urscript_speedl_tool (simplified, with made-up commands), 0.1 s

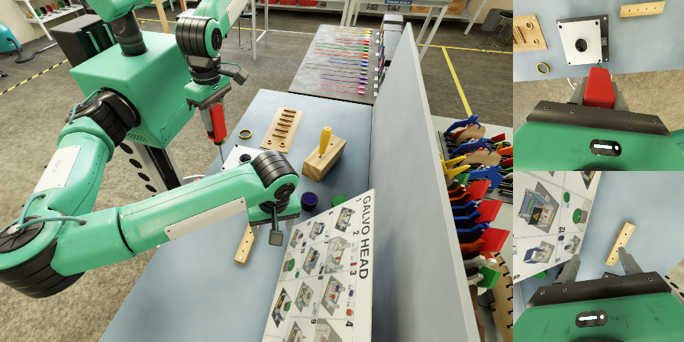R 22 532 272, 0 100 1, -98 0 -19, 74. L -123 382 513, -1 100 0, -56 -1 -83, 42. Base. Camera 666, -2 75 66, 100 3 0

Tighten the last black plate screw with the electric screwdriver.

right: speedl(in_tool([0.000, 0.000, 0.000, 0.00, 0.00, 0.00]), a=5)
right: rq_move(84)
left: speedl(in_tool([-0.031, -0.139, -0.001, 0.00, 0.00, 0.00]), a=5)
left: rq_move(181)
set_base([0.000, 0.000, 0.00])
